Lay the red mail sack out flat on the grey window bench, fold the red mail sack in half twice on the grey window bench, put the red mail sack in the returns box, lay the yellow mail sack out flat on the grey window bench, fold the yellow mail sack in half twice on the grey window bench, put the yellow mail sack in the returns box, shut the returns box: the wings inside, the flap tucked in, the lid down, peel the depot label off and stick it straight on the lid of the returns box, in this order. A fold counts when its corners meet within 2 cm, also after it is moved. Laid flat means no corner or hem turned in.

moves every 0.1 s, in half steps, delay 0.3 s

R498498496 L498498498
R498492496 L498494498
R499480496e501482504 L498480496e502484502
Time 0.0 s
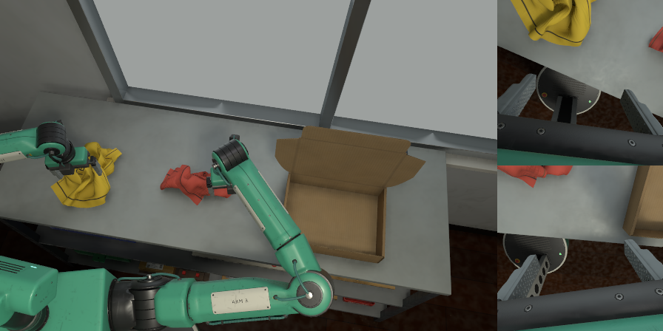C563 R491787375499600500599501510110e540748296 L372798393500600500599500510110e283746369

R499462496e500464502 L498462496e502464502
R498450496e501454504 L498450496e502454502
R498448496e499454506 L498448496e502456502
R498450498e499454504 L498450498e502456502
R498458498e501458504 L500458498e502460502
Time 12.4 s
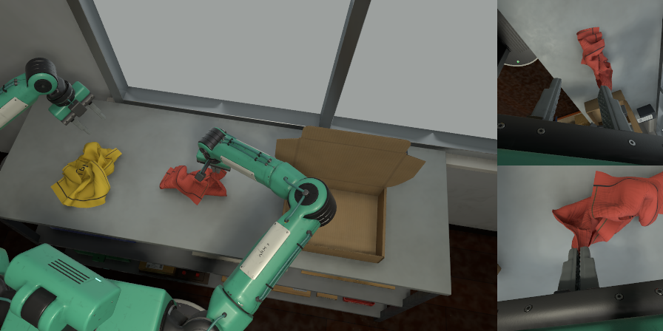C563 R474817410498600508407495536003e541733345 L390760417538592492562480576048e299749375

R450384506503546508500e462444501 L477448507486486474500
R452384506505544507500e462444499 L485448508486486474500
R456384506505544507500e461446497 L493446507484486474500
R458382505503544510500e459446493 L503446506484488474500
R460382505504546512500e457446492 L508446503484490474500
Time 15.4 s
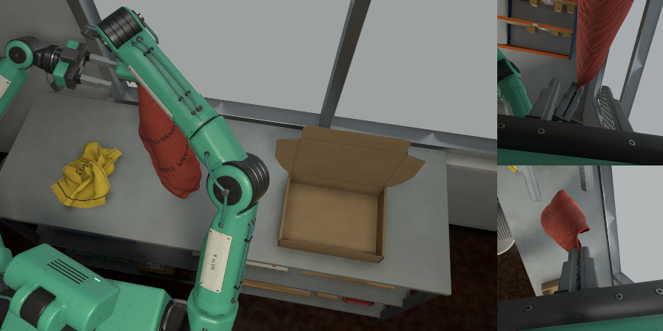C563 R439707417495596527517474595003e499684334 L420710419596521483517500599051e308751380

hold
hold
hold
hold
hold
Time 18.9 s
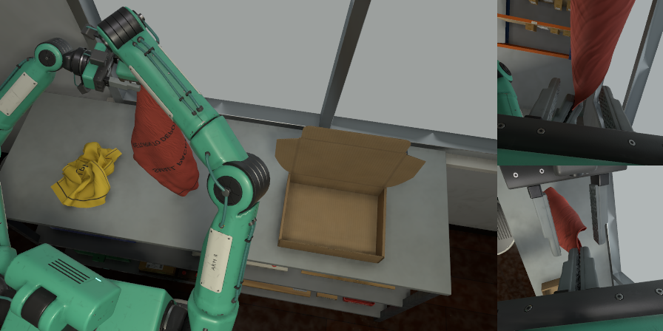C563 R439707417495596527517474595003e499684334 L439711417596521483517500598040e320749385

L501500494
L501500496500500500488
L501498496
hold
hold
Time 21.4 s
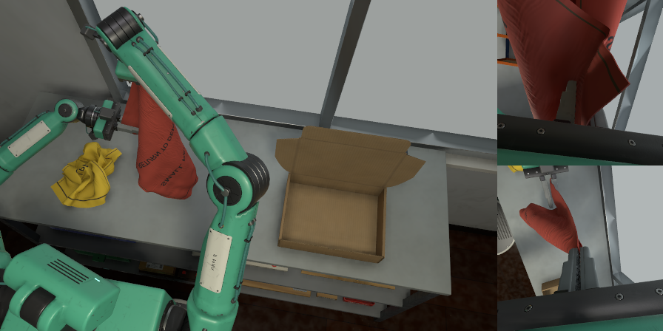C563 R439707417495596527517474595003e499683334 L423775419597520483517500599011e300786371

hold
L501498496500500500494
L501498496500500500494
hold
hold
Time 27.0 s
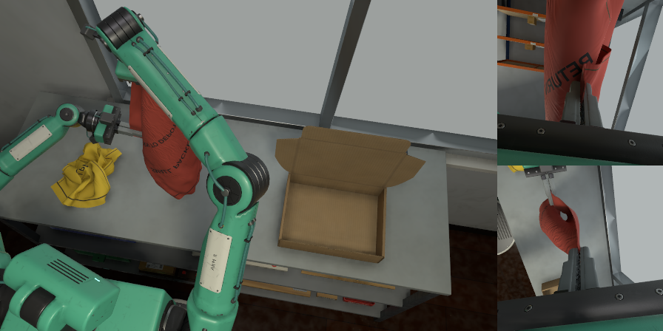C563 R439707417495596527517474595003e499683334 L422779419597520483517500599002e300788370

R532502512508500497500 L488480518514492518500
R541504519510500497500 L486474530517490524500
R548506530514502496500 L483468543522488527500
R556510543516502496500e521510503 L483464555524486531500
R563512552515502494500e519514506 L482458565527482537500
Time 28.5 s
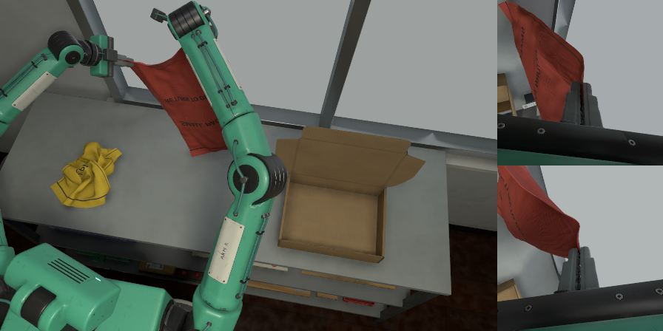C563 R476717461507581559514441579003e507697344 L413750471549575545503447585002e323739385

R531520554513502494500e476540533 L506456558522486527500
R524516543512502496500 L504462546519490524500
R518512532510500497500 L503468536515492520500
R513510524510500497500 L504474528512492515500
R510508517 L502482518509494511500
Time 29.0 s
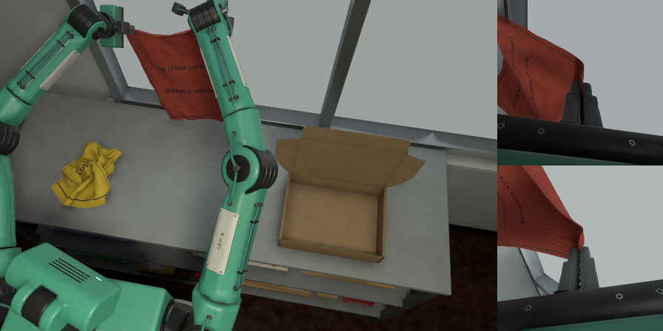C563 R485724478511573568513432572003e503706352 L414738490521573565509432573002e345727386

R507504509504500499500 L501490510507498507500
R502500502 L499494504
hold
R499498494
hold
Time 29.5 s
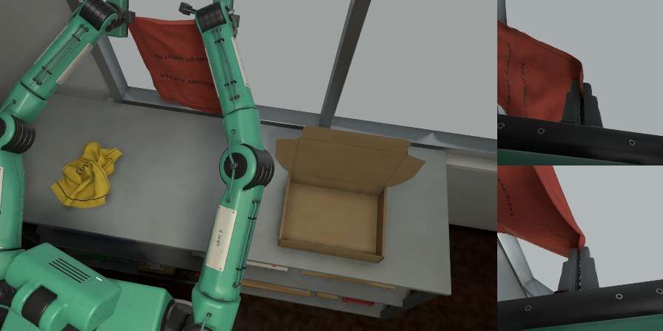C563 R488726483512569571512428568003e502709355 L415734496512570571512428568002e353724386

hold
hold
R498500496
L499500496
R497498494
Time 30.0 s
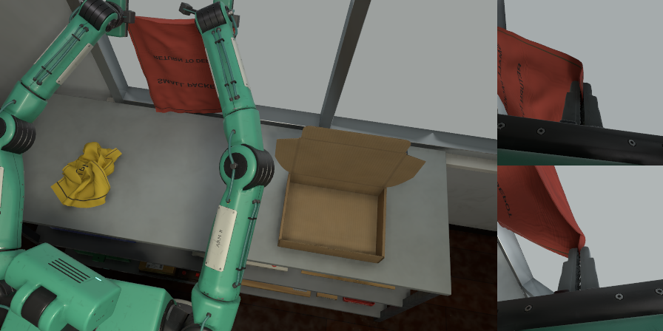C563 R488726483512569571512428568003e502709354 L415734496512569571512428568002e354724386

hold
hold
hold
hold
hold
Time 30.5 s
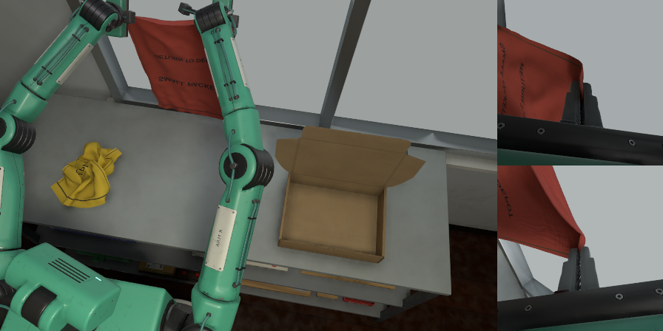C563 R488726483512569571512428568003e502709355 L415734496512569571512428568002e353724386

hold
hold
hold
hold
hold
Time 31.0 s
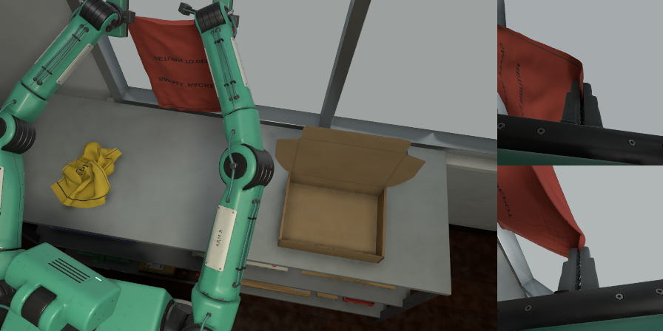C563 R488726483512569571512428568003e502709355 L415734496512569571512428568002e353724386

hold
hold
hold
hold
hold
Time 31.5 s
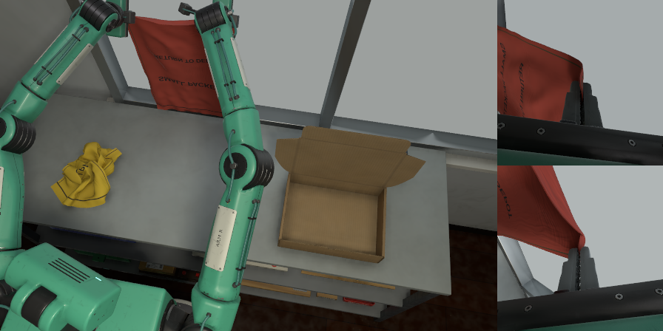C563 R488726483512569571512428568003e502709355 L415734496512569571512428568002e353724386

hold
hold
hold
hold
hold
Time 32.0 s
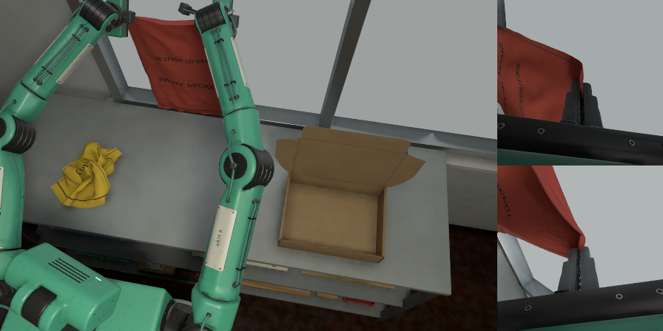C563 R488726483512569571512428568003e502709355 L415734496512569571512428568002e353724386

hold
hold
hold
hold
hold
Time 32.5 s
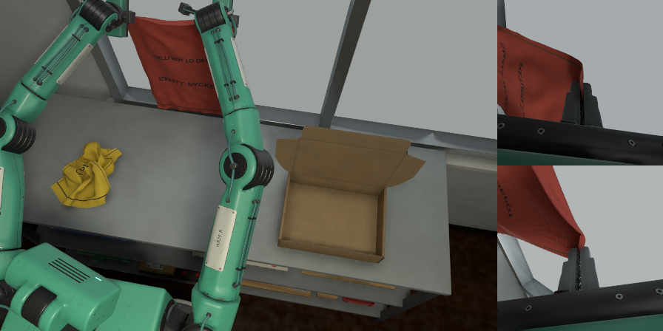C563 R488726483512569571512428568003e502709355 L415734496512569571512428568002e353724386

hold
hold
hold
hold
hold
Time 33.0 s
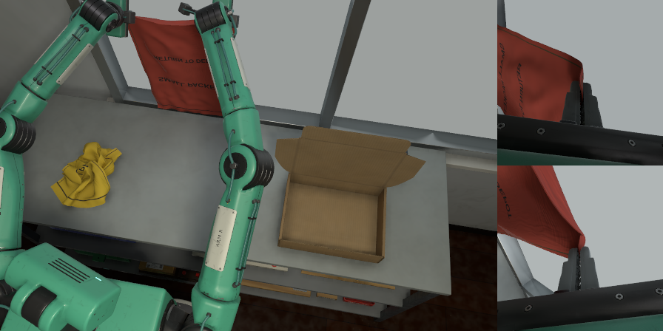C563 R488726483512569571512428568003e502709355 L415734496512569571512428568002e353724386

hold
R498506486498500500500 L496504486498498500500
R497514474494500501500 L495514474494498501500
R495526458488500502500 L491526459488500504500e480502501
R491536443482500502500 L489538445482500502500e470504500
R489544431480500503500 L487544433480500503500e462510499
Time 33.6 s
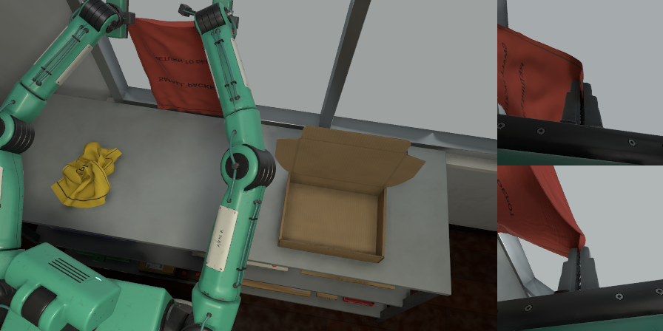C563 R487728481511571570512429570003e505708353 L415736494512571570512430570002e351725386

R488552425480500503500e537490477 L486552427480500503500
R488558423482500504500e539492477 L486558425482500502500
R486562423484500504500e539496477 L488562423484500502500
R486566425488500502500e540500479 L488566427486500502500
R486570427490500501500e538502481 L489570429490500503500
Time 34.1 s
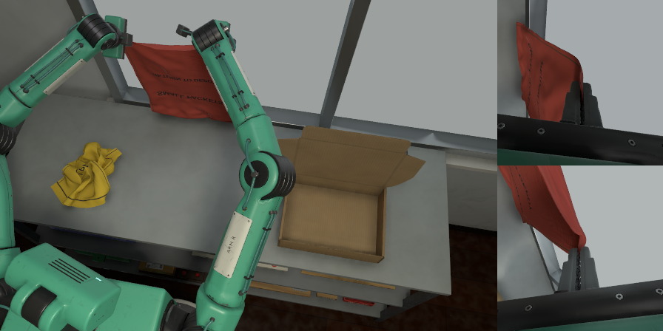C563 R485741463510582557514442580003e516704345 L411749476509582557513442580002e338726385

R486576427490500501500e536504481 L489574429492502503500
R487576429492500501500e532506482 L489574431494504503500
R487580429e530508484 L489578433494506503500
R487578431496500502500e526510486 L489578435497506504500
R489578431e523510489 L489578435497508504500
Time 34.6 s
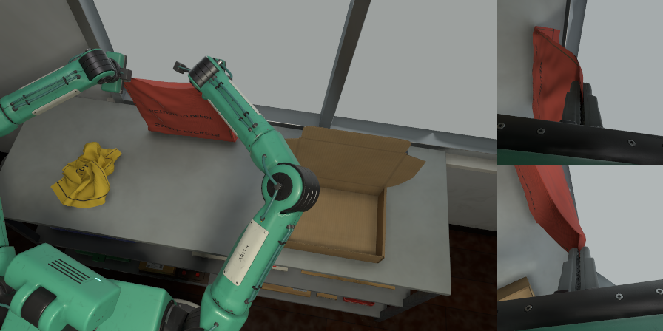C563 R481761444509586550515450585003e527703338 L408769457508586550516449585002e323733383

R489578431496500501500e530526496 L489578435497508504500
R487578431e533540504 L489578435499508504500
R489580433496500501500e527534505 L489578435499508504500
R489580431e516520502 L489578433499506504500
R487578429e523534505 L489574433499506504500
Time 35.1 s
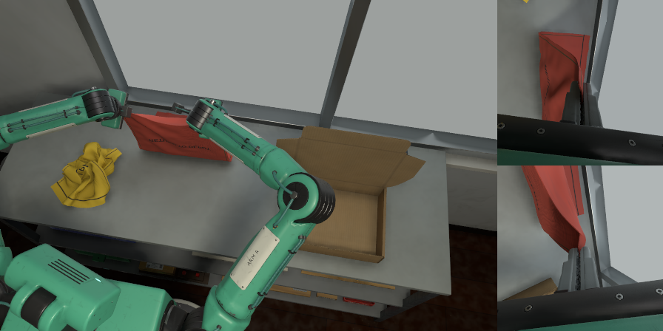C563 R478783426509587548515451586003e536707334 L405790440508587548524452584002e313741381

R486574427e530554510 L489572433501506504500
R488574427e523546509 L489570433500504502500
R488574427e509532511 L491570433500504502500
R488574425e510534513 L487572431501504504500
R486574425e518562518 L487568431502504502500
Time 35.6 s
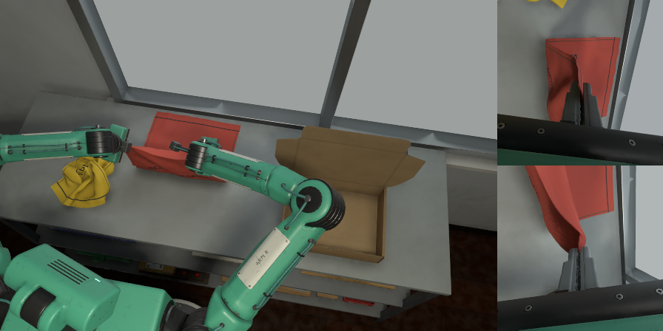C563 R475804407509588547515452586003e542717335 L402811422508588547530453583002e307749380

R488574427502500500500e515572520 L489570431502504502500e489558495
R489574429e507560521 L491570433500504502500e487590490
R488574425e497554525 L489572431500504502500e484612484
R486574425e495562525 L487570433502504502500e484616472
R486574427e505590520 L487568433502504502500e483614464
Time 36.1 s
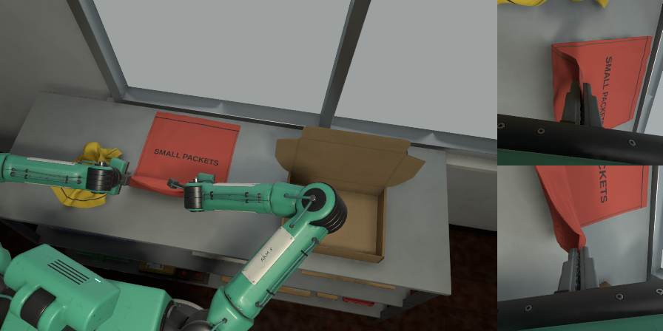C563 R472824387509587548515451586003e546731340 L399831404508587548534452581002e304764378

R489566435502500500500e504592516 L490560439502504504500e489600463
R492564439e496580515 L493556444502504504500e491588461
R493558446504500499500e499584506 L494546454504504501500e491574461
R492552453e502584500 L493540461e491560463
R495546458502500500500 L493534465504502501500e493552465
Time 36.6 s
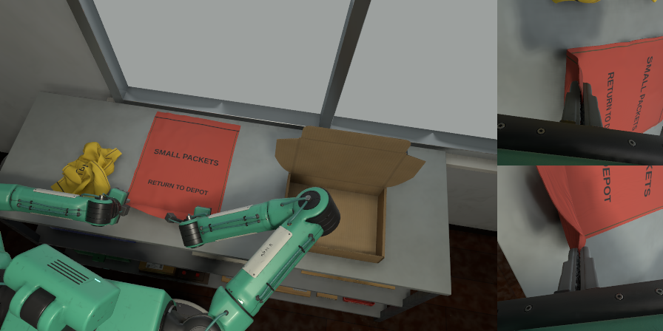C563 R468843369509586550515450585003e545752345 L396848387508586550538451579002e300793368

R495542462504500499500e498564496 L496530468504502501500e493548465
R494530472e503558490 L497522476e496536472
R497520480e505544489 L498514482502502500500e495524480
Re503520494 L499506490e499512490
Le500502498
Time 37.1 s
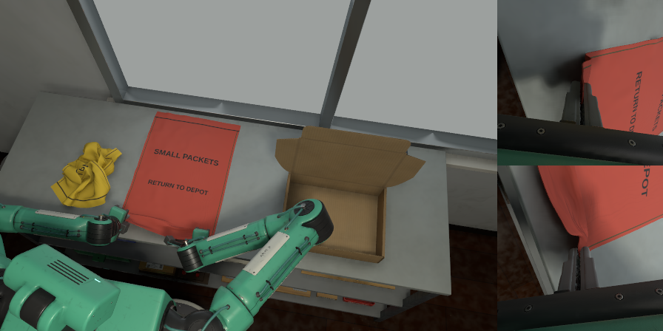C563 R466855358509585552515447584003e545771344 L395857378508585552540449576002e298807359

R500498498
hold
hold
hold
R500500500 L500498500
hold
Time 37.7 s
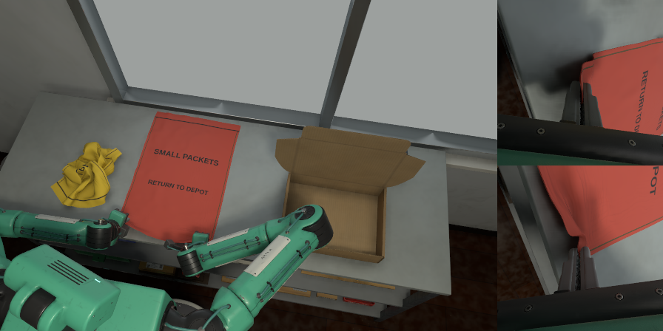C563 R466857357509585552515447584003e546774343 L394858377509585553540449576002e298808357

R500498500 L500498500
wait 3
R500500498502500498523 L500498498500500502524
hold
R500500498500500500500 L500498498500500500500
R500498498
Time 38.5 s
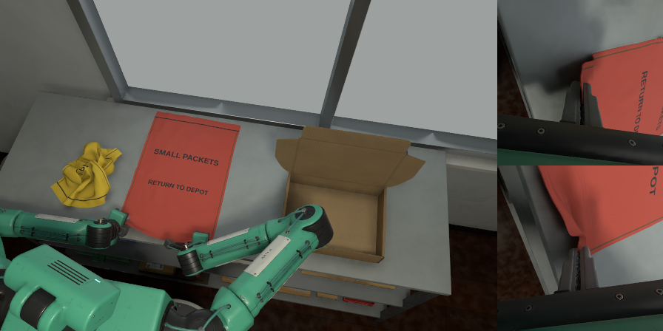C563 R466857358509585552515447583003e546774343 L394858378509585553540449576002e298808358

R499494496 L499494494
R499486490498500500500 L499486490498500500500e499506494
R497474480496500501500 L498474482494500501500e498514488
R494462471492498501500 L495458474492500501500e499508494
R494452471488498502500 L494446472488500502500e501492508
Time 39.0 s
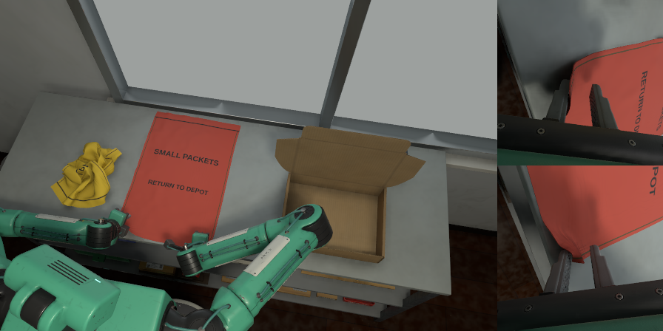C563 R466856357509585552515447584026e546773343 L394858377508585552541449576026e298808357

R495446478484500502500 L495442480484500502500e505478520
R501442492476500503505 L497440494476498503504
R505442505470500504500 L497440506469498506500
R508442517467500506506 L500440518466496504506
R510444527465500507500 L502442530466492504500
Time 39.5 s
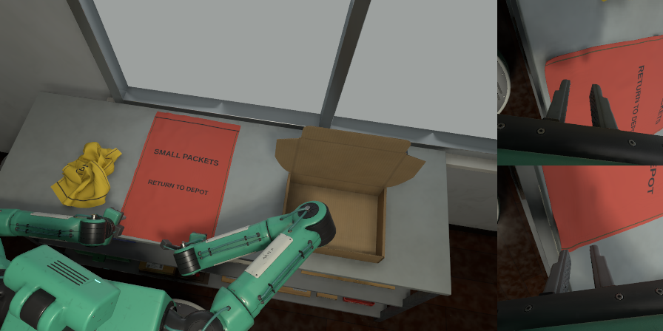C563 R465844352508590542515457589026e548763342 L393845372507591542541459581027e298806360

R511450539467500506503 L503450540466490504504
R513460551471502506500 L505458552468488502500e522472531
R510470549474502505500 L504470550474488501500e518470528
R507480537482500504500 L503480538482490502500e511464525
R505486522490500501500 L503488522490494501500e511470519
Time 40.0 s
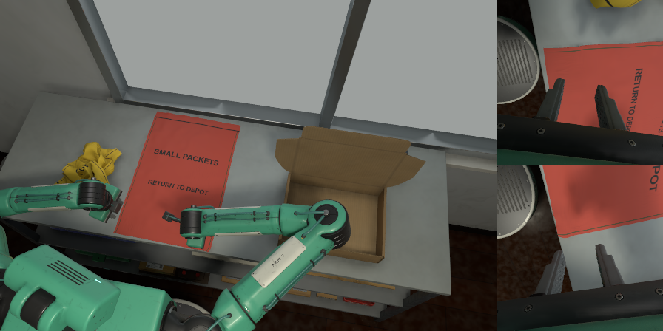C563 R468830360503599512516488598040e554748335 L393830380501599512537489592040e304798369

Le503486508
R500498498
hold
hold
hold
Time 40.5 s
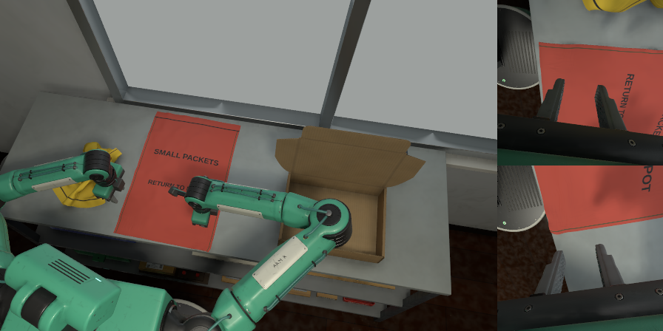C563 R470826367500600500517500599040e554746336 L394826388500600500531500595040e305792372

R504502512 L502502512500498500500
R506506529 L502506528
R509512557 L504512550500496500500
R514518579 L507518570500494500500
R516522595e479510525 L511524583500494500500
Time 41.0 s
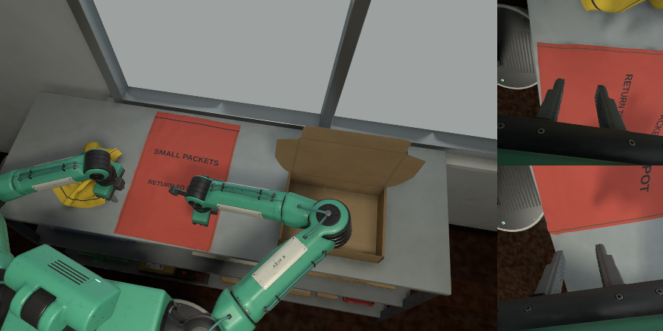C563 R470827370501600500517500599040e553747336 L394827391500600500530500595040e306792373

R518524605502502502500e470512532 L512526589502492500500
R520522604 L510524591502492500500
R519522602502502500500 L510522590502494500500
R519522598 L509522586502494500500
R515520587e462520533 L510518577502494500500
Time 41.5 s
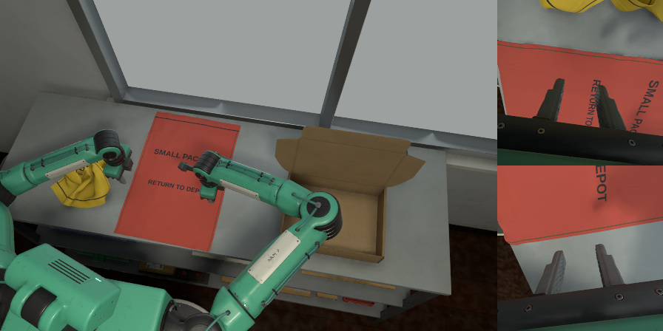C563 R475834396500600500518500598040e547751343 L397834414500600499524501597040e313793376

R511514565e465514529 L507512558502494500500
R507508541 L504506534
R502500518 L502500514
R500498502 L500498502
hold
